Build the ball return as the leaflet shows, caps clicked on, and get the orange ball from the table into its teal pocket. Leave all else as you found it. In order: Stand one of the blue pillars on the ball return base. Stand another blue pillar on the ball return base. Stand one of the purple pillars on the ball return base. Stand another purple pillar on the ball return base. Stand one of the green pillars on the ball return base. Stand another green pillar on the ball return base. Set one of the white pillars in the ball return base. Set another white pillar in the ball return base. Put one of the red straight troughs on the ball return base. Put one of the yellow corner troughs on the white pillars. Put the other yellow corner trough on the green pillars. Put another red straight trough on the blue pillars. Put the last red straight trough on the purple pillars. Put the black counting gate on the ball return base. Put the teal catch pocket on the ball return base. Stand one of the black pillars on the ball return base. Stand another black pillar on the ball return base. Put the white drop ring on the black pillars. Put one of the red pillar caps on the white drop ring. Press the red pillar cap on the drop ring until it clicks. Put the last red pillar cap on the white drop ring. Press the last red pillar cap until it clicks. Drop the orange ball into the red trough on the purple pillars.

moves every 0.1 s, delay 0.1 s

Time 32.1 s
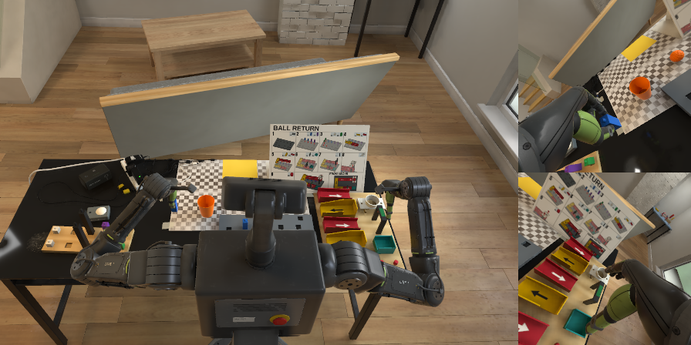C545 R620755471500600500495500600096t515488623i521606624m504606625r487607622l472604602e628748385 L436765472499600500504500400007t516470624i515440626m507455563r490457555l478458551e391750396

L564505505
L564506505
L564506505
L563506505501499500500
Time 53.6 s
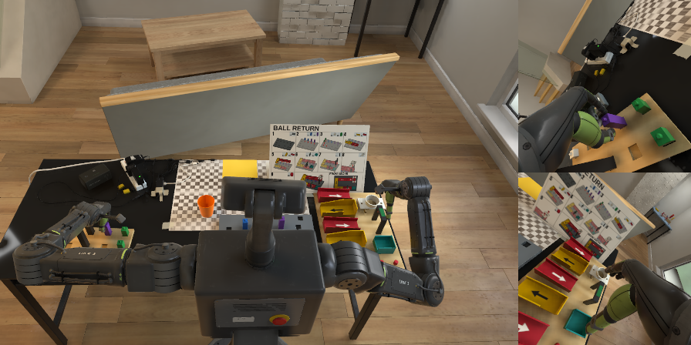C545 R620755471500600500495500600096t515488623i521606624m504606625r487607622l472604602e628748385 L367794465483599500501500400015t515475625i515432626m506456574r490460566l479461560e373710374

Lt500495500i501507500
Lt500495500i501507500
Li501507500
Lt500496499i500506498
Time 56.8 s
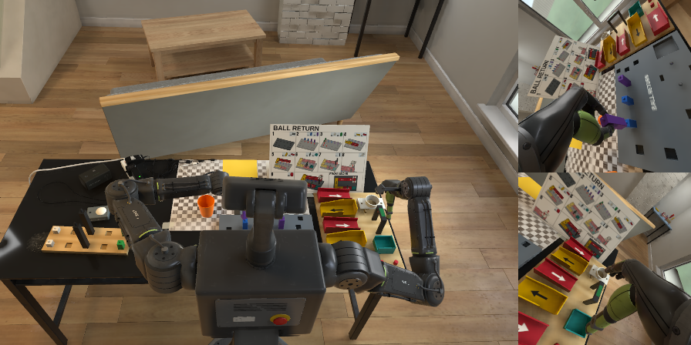C545 R620755471500600500495500600096t515488623i521606624m504606625r487607622l472604602e628749385 L501773476491598515411499454007t515470624i515440626m507455562r490458556l478459551e407719435

L565494506500515500500
L565495505501516499500e556497522
L564497505501516499500
L562502506501515499500
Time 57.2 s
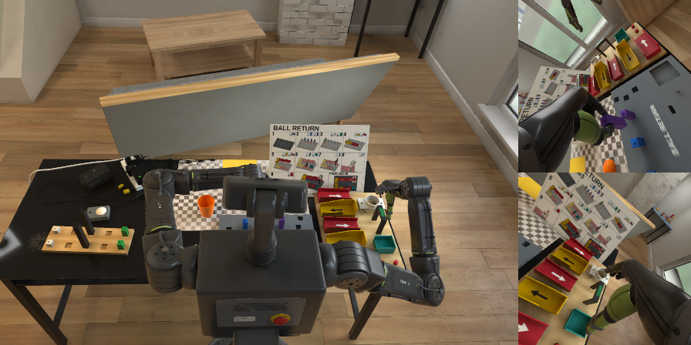C545 R620755471500600500495500600096t515488623i521606624m504606625r487607622l472604602e628749385 L529771478495598517403499476007t515470624i515440626m507455562r490458556l478459551e431719447

L552518505501512499500
L539533503501509499500
L521535502501505499500
L507528501501502499500
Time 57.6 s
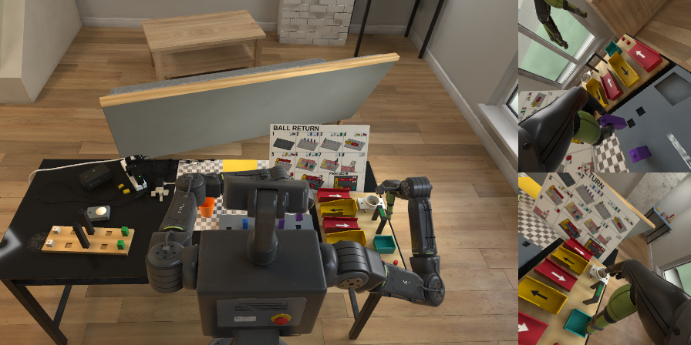C545 R620755471500600500495500600096t515488623i521606624m504606625r487607622l472604602e628748385 L551780479498598517400499493007t515470624i515440626m507455562r490458556l478459551e454724449

L499519500
L498511500
hold
L499500499
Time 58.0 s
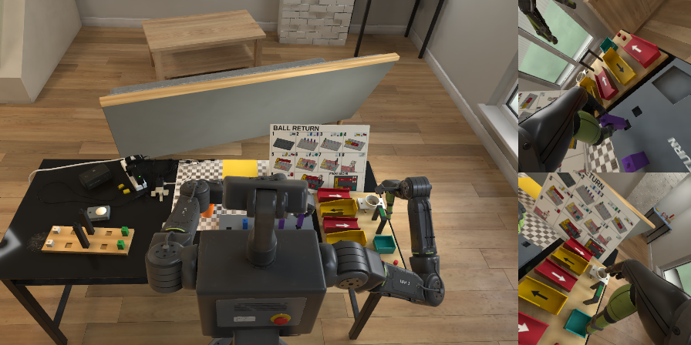C545 R620755471500600500495500600096t515488623i521606624m504606625r487607622l472604602e628748385 L551787480498598518400499494007t515470624i515440626m507455562r490458556l478459551e457729447

hold
hold
L497501498
L496503498500500499500
L496503498
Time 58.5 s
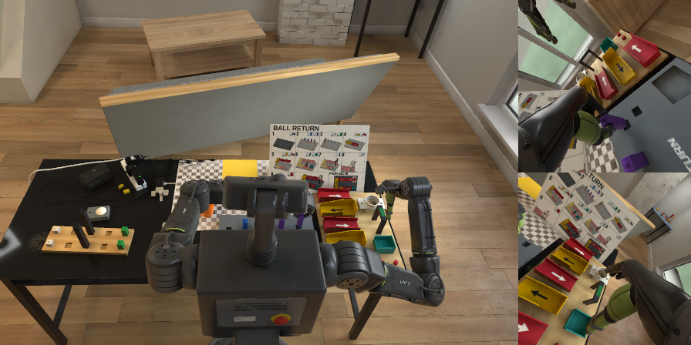C545 R620755471500600500495500600096t515488623i521606624m504606625r487607622l472604602e628748385 L551788480498598518400500493007t515470624i515440626m507455562r490458556l478459551e457729447

L498502499
L499501499
L499501499
hold
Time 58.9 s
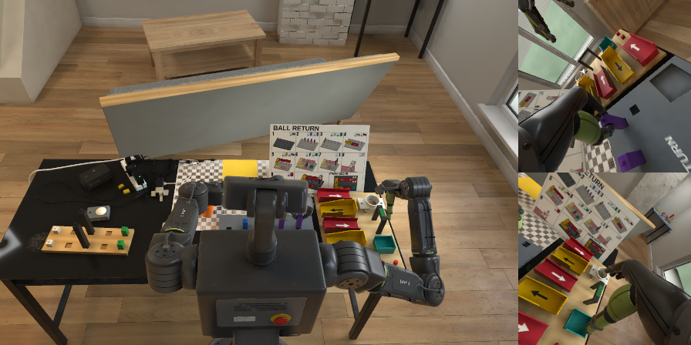C545 R620755471500600500495500600096t515488623i521606624m504606625r487607622l472604602e628748385 L551790479499598518400500493007t515470624i515440626m507455562r490458556l478459551e456731447

L499500499e500498500
L499500499e502498501
L500500499e502499500
L500501498
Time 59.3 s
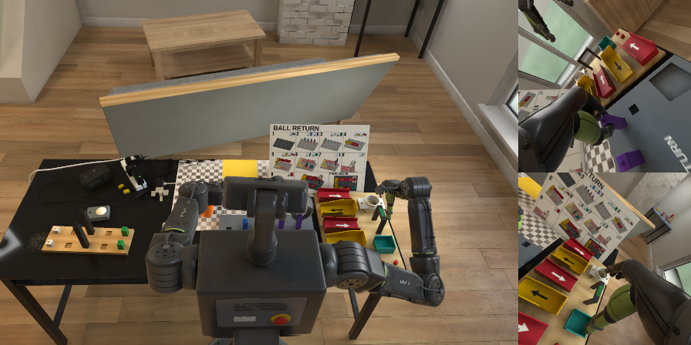C545 R620755471500600500495500600096t515488623i521606624m504606625r487607622l472604602e628749385 L550790479499598518400500493007t515470624i515440626m507455562r490458556l478459551e456730447

L499502498
L499503499
L499502500
L499501499
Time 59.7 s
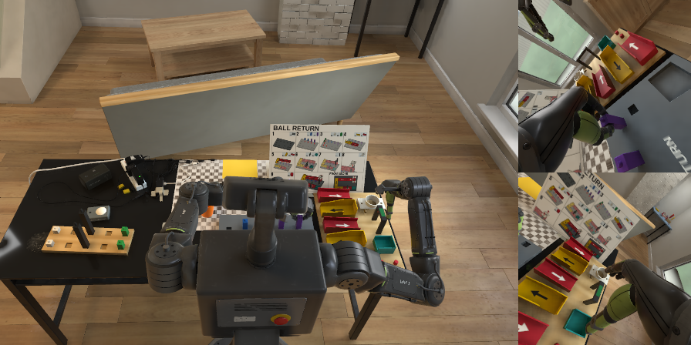C545 R620755471500600500495500600096t515488623i521606624m504606625r487607622l472604602e628749385 L551791479499598518400500493007t515470624i515440626m507455562r490458556l478459551e456731447

hold
hold
L499503499501501499500
L499506499t502489497i502512496r500499499
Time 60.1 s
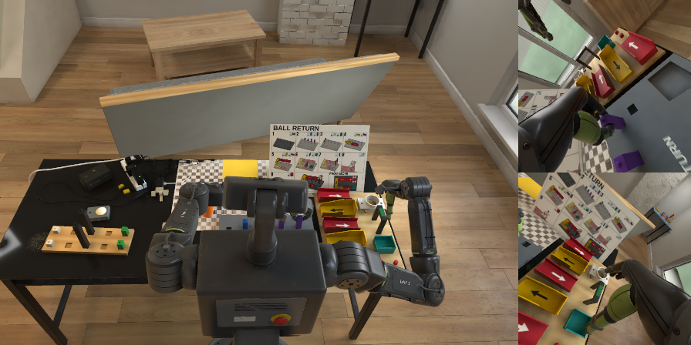C545 R620755471500600500495500600096t515488623i521606624m504606625r487607622l472604602e628749385 L551792479499598518400501494007t515470624i515440626m507455562r490458556l478459551e456731446

L499505499t501496499i501504499r500499500
Lt500501500i500499500r500501500
Lt500503500i500497500r500501500
Lt500505500i499495500
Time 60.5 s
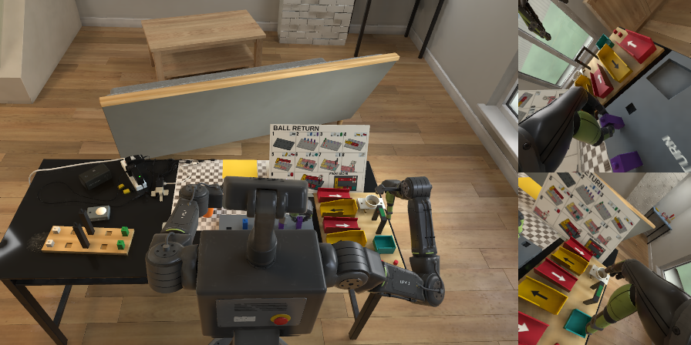C545 R620755471500600500495500600096t515488623i521606624m504606625r487607622l472604602e628749385 L551794479500598519400501494009t515471624i516438626m507455562r490458556l478459551e456733446

Lt500510500i500489499m500501505r500500503l500501501
Lt500506500i500491499m500501504r500501504l500502505
Lt500502500i500495500m500501508r500501508l500501504
L499496499m499501507
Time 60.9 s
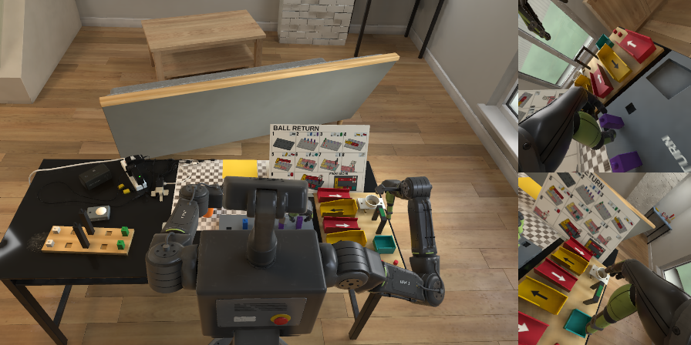C545 R620755471500600500495500600096t515488623i521606624m504606625r487607622l472604602e628749385 L551794479500598519400501494021t515479624i515429625m507456566r490459560l478460554e456733446

L499485499m499500506l501500502
L497474499i500501500m500500502r500500502
L489468497500498500500m500500502l500500502
L478468495499494500500r500500501l500500502
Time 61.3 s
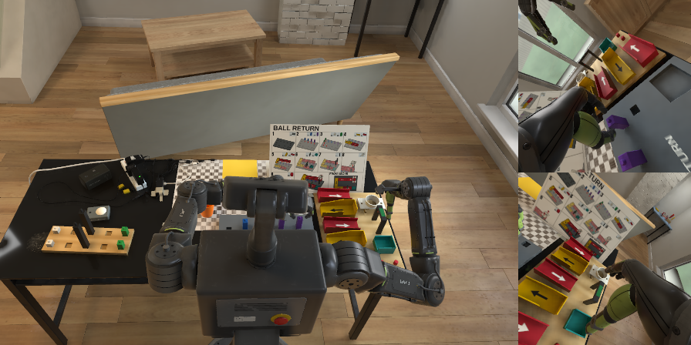C545 R620755471500600500495500600096t515488623i521606624m504606625r487607622l472604602e628749385 L550787479500598519400501494020t515478624i515428626m506457572r490460565l479460557e455730447

L459479491499489500500e460485501
L444494488498486500500
L436501486497484500500l500500501
L435502486497483500500
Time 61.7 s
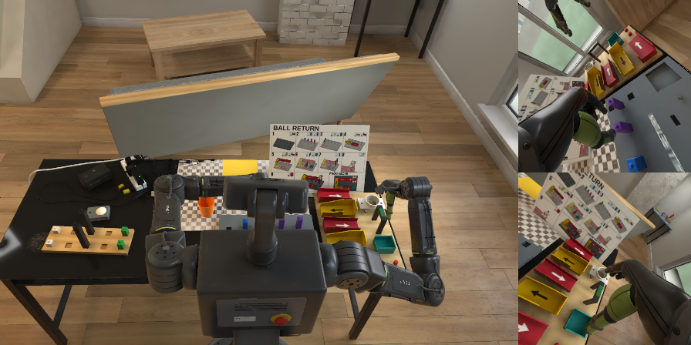C545 R620755471500600500495500600096t515488623i521606624m504606625r487607622l472604602e628748385 L531780476497599517403501477020t515478624i515429626m506457574r490460566l478460558e438725447

L436502486497483500500
L436502486497483500500l501501501e445500472
L435502486498483499500e448499467
L435503486498483499500e450499462
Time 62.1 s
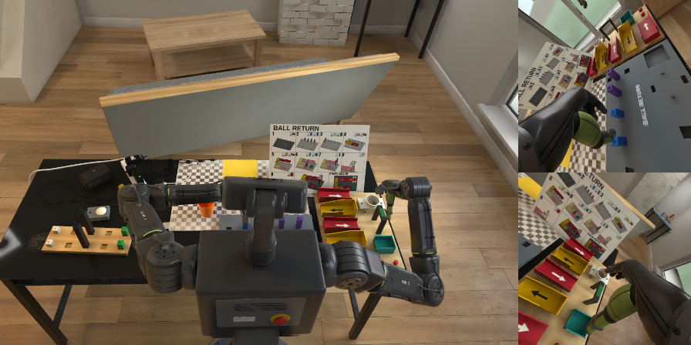C545 R620755471500600500495500600096t515488623i521606624m504606625r487607622l472604602e628749385 L503781471495599513412501453020t515478624i515429626m506457574r490460566l479461560e413726438

L435502487497483500500e454497459
L436502487497483500500e458492457
L436501487498484499500
L436501487498484499500
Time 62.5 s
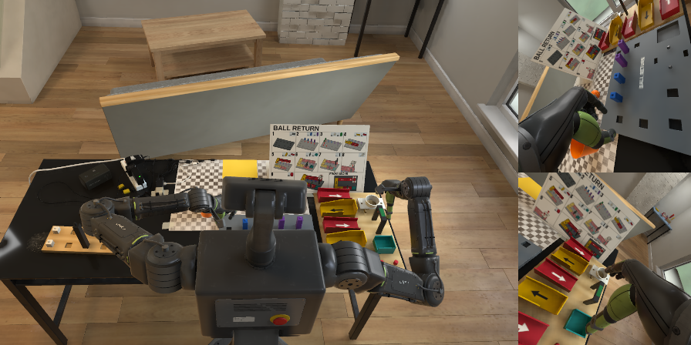C545 R620755471500600500495500600096t515488623i521606624m504606625r487607622l472604602e628749385 L476782466494599508426501432020t515478624i515429626m506457574r490460566l479461560e392724420

L436501487498483499500
L436502487499483499500
L435502487499483498500
L436501487499483498500
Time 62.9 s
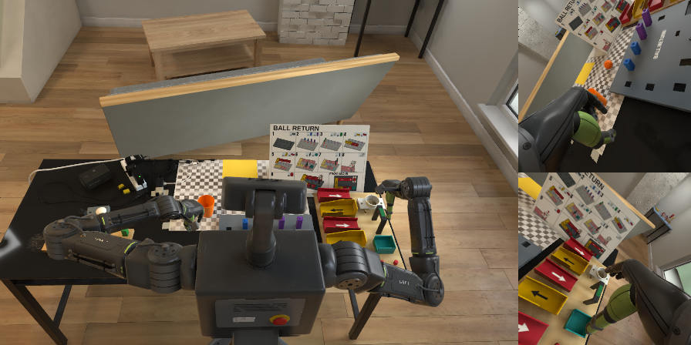C545 R620755471500600500495500600096t515488623i521606624m504606625r487607622l472604602e628749385 L448783461494600505445501416020t515478624i515429626m506457574r490460566l479461560e378719397

L436501488499483499500
L436502488498483499500
L436502488499484498500
L435502487499484498500
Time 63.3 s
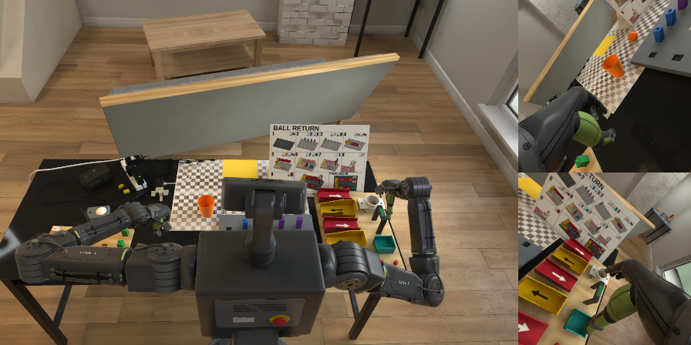C545 R620755471500600500495500600096t515488623i521606624m504606625r487607622l472604602e628749385 L420784456496600502468500405020t515478624i515429626m506457574r490460566l479461560e373710376

L436501487499483498500
L438502488500484498500
L447505490500486499500e501494481
L459509492500489499500
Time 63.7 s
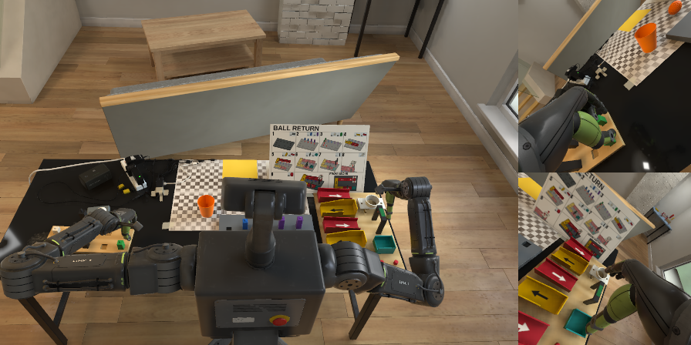C545 R620755471500600500495500600096t515488623i521606624m504606625r487607622l472604602e628749385 L393785451499600500491500400020t515478624i515429626m506457574r490460566l479461560e373703362

L475514496500493500500
L488519497499497500500
L497512499
L499503500
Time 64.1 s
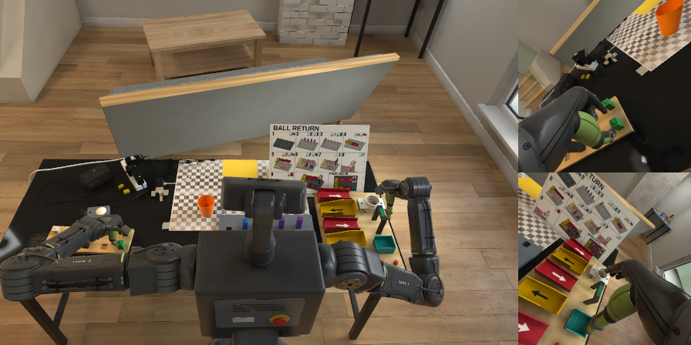C545 R620755471500600500495500600096t515488623i521606624m504606625r487607622l472604602e628748385 L384792450501600500500500400020t515478624i515429626m506457574r490460566l479461560e373704361

hold
hold
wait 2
L501500501
L502500502
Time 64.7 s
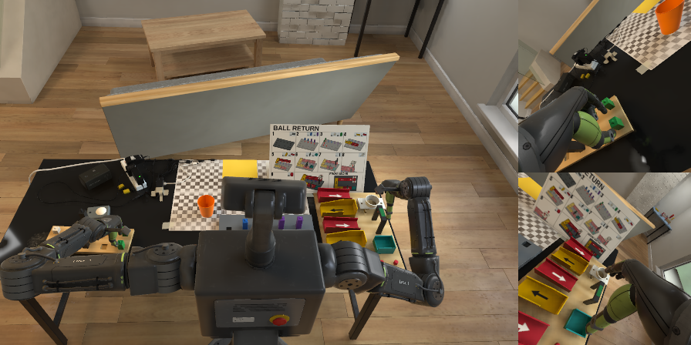C545 R620755471500600500495500600096t515488623i521606624m504606625r487607622l472604602e628748385 L384792450500600500500500400020t515478624i515429626m506457574r490460566l479461560e373704362

hold
hold
hold
L499509500
L498518501
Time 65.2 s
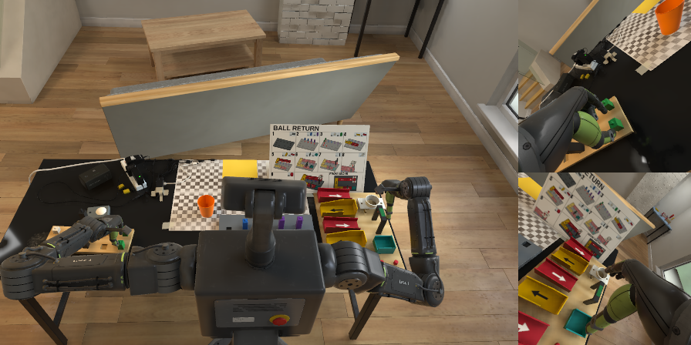C545 R620755471500600500495500600096t515488623i521606624m504606625r487607622l472604602e628748385 L384792450500600500500500400020t515478624i515429626m506457574r490460566l479461560e373704362

L499522501
L499519500t500495500i500506500
L500511499
Lt500495500i500506500
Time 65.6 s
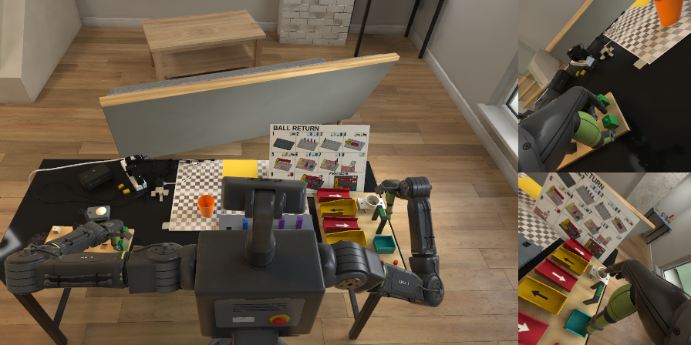C545 R620755471500600500495500600096t515488623i521606624m504606625r487607622l472604602e628748385 L383800450500600500500500400018t515477624i515430626m506457574r490460566l479461560e373706367

Lt499495500i500507500
Li500507500
Lt500496500i501507500
Lt500498499i500504499
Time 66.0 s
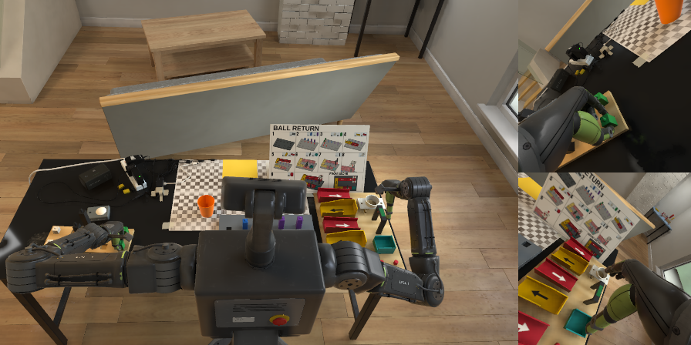C545 R620755471500600500495500600096t515488623i521606624m504606625r487607622l472604602e628748385 L383801450500600500500500400008t515471625i515438626m506457574r490460566l479461560e373707367

Lt501492498i501509497m500500499r500500499l500499498
Lt501487496i502513495m500500497r500500497l500500497
Lt502485496i503514495l501500497
L500498500t502484495i503515495m500500497r500500497l501500497
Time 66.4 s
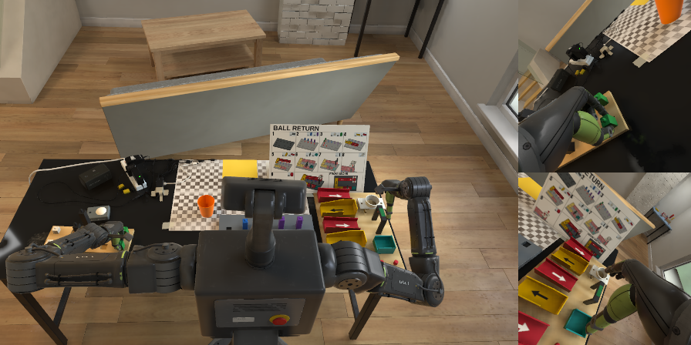C545 R620755471500600500495500600096t515488623i521606624m504606625r487607622l472604602e628748385 L383801450500600500500500400007t515471624i516440626m506457573r490460565l479461558e373707367

L500492500m500500497r500500497
L502484501m500500497l500500498
L510477503m500500497r500500497l500500498
L521475505
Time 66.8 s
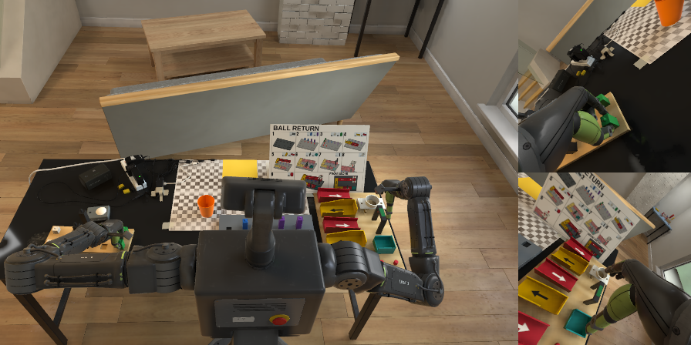C545 R620755471500600500495500600096t515488623i521606624m504606625r487607622l472604602e628748385 L384798450500600500500500400006t515469624i517440626m506456569r490460561l479461555e373706365

L538482509500499500500t501486496m500500497r500499497l500499498
L553491513
L561496516m500500497r500499498l500499498
L562497517500499500500
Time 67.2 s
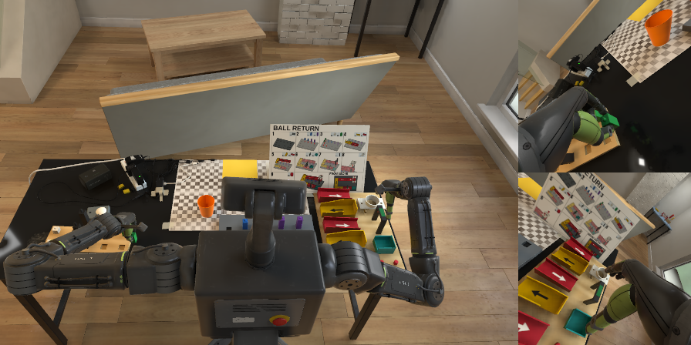C545 R620755470500600500495500600096t515488623i521606624m504606625r487607622l472604602e628748385 L399791454500600500501500400006t515469624i517440626m506456566r490460558l479460553e373706367

L563497516
L563496516500499500500t502485496m500499498r499499499l500499499
L563496516
L562497515500499500500e518522557
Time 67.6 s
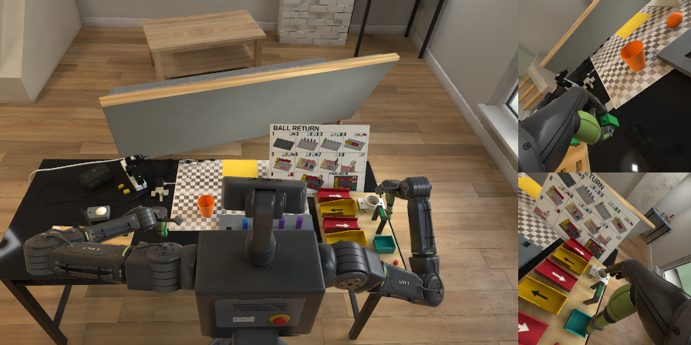C545 R620755471500600500495500600096t515488623i521606624m504606625r487607622l472604602e628748385 L426790460500600500502500400006t515469624i517440626m506456564r490459557l478459552e374715385

L561497515r500498499e524520559
L562496516500499500500e531521559
L562497515e538520557
L561498514500499500500e543518553
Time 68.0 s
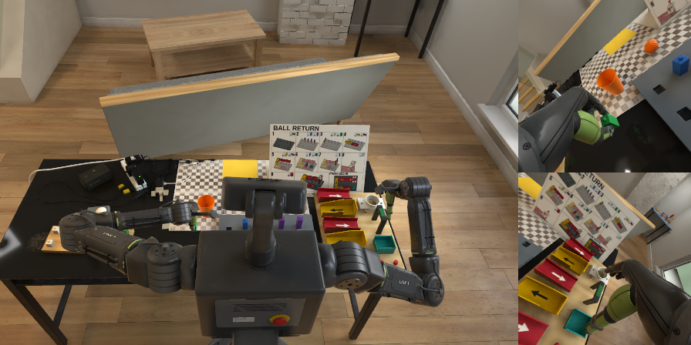C545 R620755471500600500495500600096t515488623i521606624m504606625r487607622l472604602e628749385 L453788467500600501504501400007t515469624i517440626m506455562r490457556l478458551e385724410

L556500514e545516546
L550503512t503486496e543516536
L533510508e530514521
L516516503501499499500e516512508
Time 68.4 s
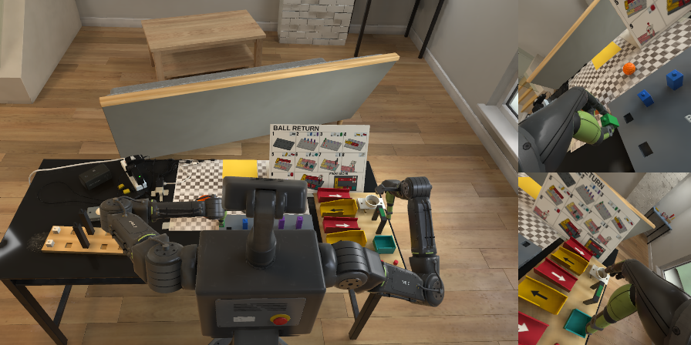C545 R620755471500600500495500600096t515488623i521606624m504606625r487607622l472604602e628749385 L478789473500600500505500400007t515469624i517440626m506455562r490457556l478458551e404731429

L503515500
L499508499
L499503499
hold
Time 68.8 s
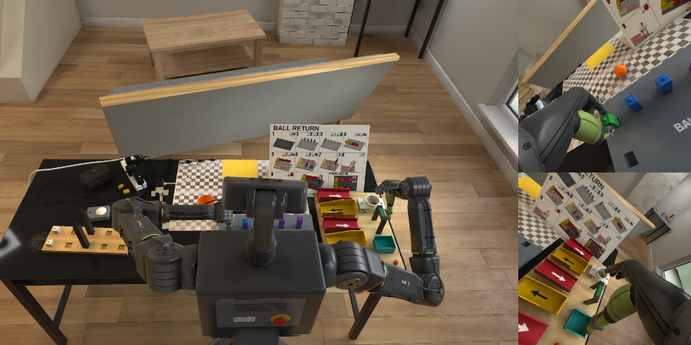C545 R620755471500600500495500600096t515488623i521606624m504606625r487607622l472604602e628749385 L482794474500600501506501400007t516469624i517440626m506455562r490457556l478458551e408735431

hold
hold
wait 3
L498499498
hold
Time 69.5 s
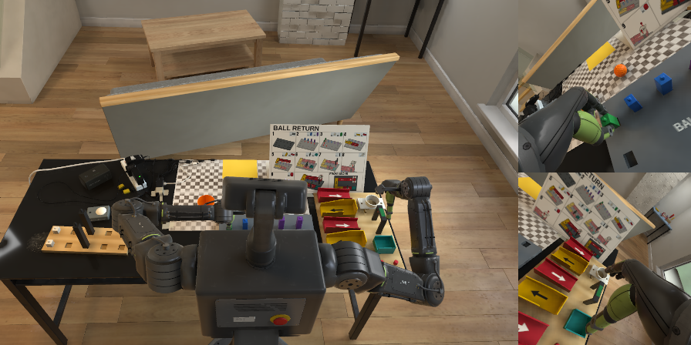C545 R620755471500600500495500600096t515488623i521606624m504606625r487607622l472604602e628749385 L482795474500600501506501400007t516469624i517440626m506455562r490457556l478458551e408735431

hold
hold
L499501501
L498502502501499501500
L498502501
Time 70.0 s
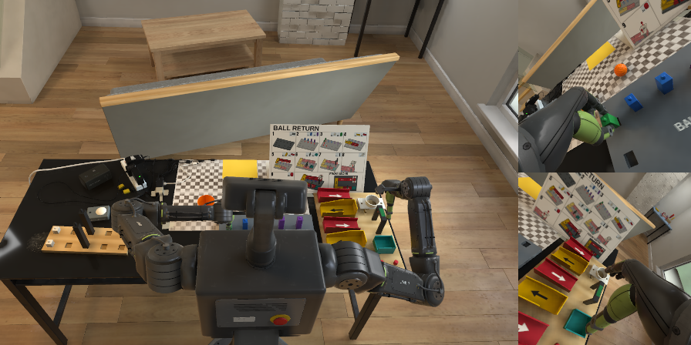C545 R620755471500600500495500600096t515488623i521606624m504606625r487607622l472604602e628749385 L482795474500600501506501400007t516469624i517440626m506455562r490457556l478458551e408735430

L499501500
L499501500
L499502500
L499503500
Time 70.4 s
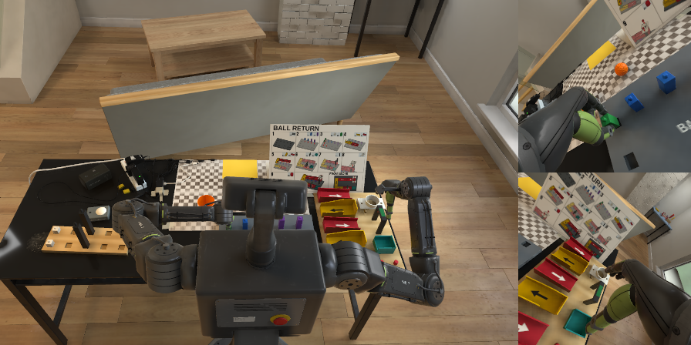C545 R620755471500600500495500600096t515488623i521606624m504606625r487607622l472604602e628749385 L481796474499600502507502400007t516469624i517440626m506455562r490457556l478458551e408736431

L500503499
L500502499
L499502499
L499503499
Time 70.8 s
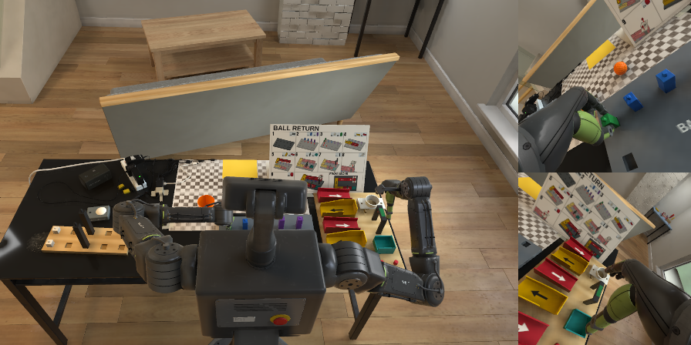C545 R620755471500600500495500600096t515488623i521606624m504606625r487607622l472604602e628749385 L481798474499600502507502400007t516469624i517440626m506455562r490457556l478458551e409737430

L499503499
hold
hold
hold
L500503499501500501500
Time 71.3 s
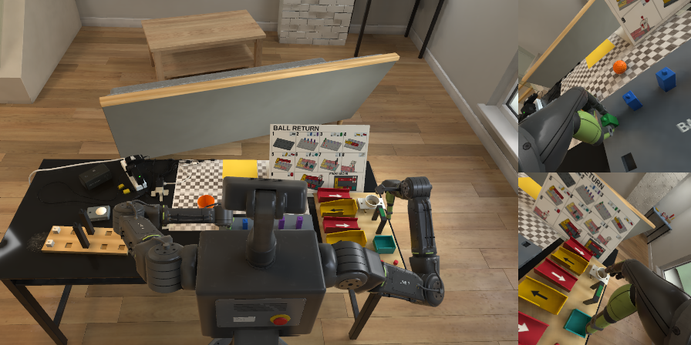C545 R620755471500600500495500600096t515488623i521606624m504606625r487607622l472604602e628749385 L481799474499600502507502400007t516469624i517440626m506455562r490457556l478458551e409738430

L500506499501501502500t502489497i501512496
L500505499t501496499i500504499
L499501500500500501500t500501500i500499500
Lt500503500i500497500
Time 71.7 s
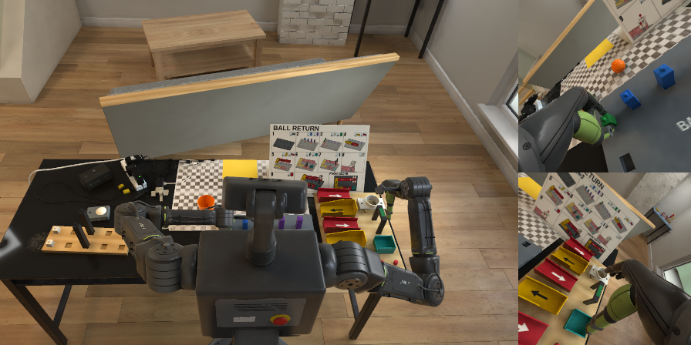C545 R620755471500600500495500600096t515488623i521606624m504606625r487607622l472604602e628749385 L481801474498600503506503400007t516470624i516440626m506455562r490457556l478458551e410739430

Lt500505500i500495500
Lt499509500i499489499m500501505r500502504l500501504
Lt499506500i499491499m500501504l500501503
Lt499502500i499495500m500502508r500502507l501502506
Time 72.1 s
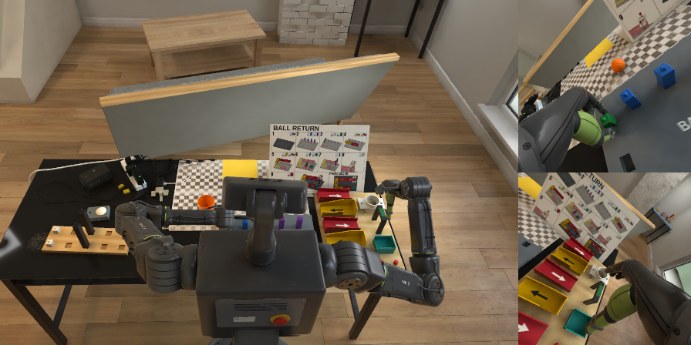C545 R620755471500600500495500600096t515488623i521606624m504606625r487607622l472604602e628749385 L481801475497600503506503400015t516475624i516434626m506456563r490457557l478459552e410739430

L499497499m500500506r500500504l500500503
L499486499m500500506r500500504l500500503
L498474499i500501500m500500502r500500502l500500502e496486504
L491467498m500500502r500500502e489480501
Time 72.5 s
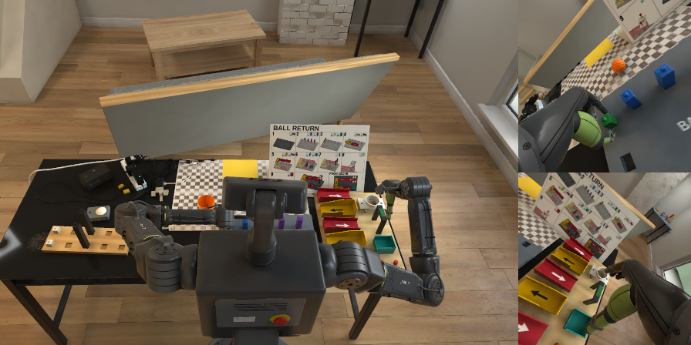C545 R620755471500600500495500600096t515488623i521606624m504606625r487607622l472604602e628749385 L481799474497600503506503400020t515477624i515428626m506457572r490459563l478460557e410738431

L480467497m500499502r500500502
L461478495499501499500l501500501
L444491492r500501501
L435496491500501499500e454480453
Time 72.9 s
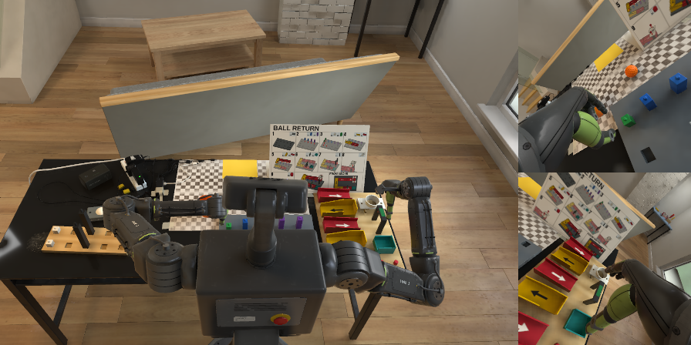C545 R620755471500600500495500600096t515488623i521606624m504606625r487607622l472604602e628748385 L473787474497600502506502400020t515477624i515429626m506456574r490459565l478460559e401730427

L434498491l500501501e458477449
L435498492499501499500
L436498492
L435499492500501500500
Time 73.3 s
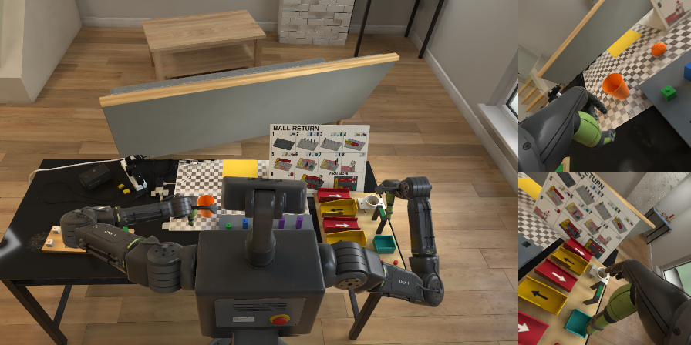C545 R620755471500600500495500600096t515488623i521606624m504606625r487607622l472604602e628749385 L448786471498600502505502400020t515477624i515429626m506456574r490460566l479461559e382721406

L435499491500502500500
L435498491
L435498492500501499500
L435498493
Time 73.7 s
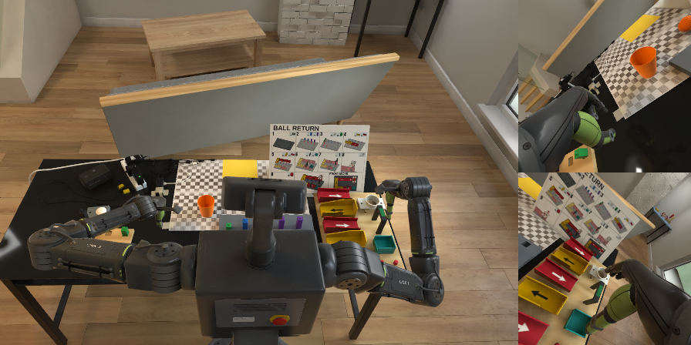C545 R620755471500600500495500600096t515488623i521606624m504606625r487607622l472604602e628749385 L417786468499600501502501400020t515477624i515429626m506456574r490460566l479461560e374713384

L437499493500501500500
L446502494
L458506495
L474513496
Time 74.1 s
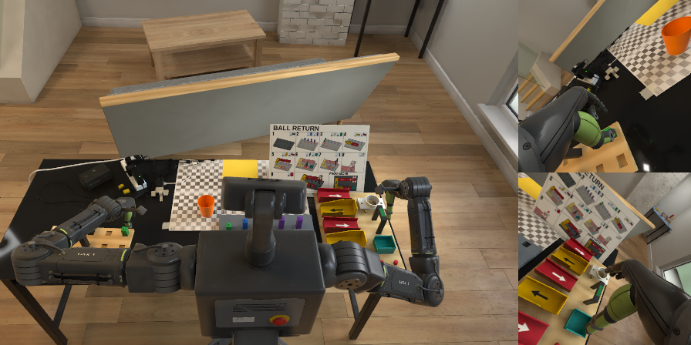C545 R620755471500600500495500600096t515488623i521606624m504606625r487607622l472604602e628749385 L390786465500600500501500400020t515477624i515429626m506456574r490460566l479461560e373708373

L487518498
L496513499
hold
L501499500500500500500
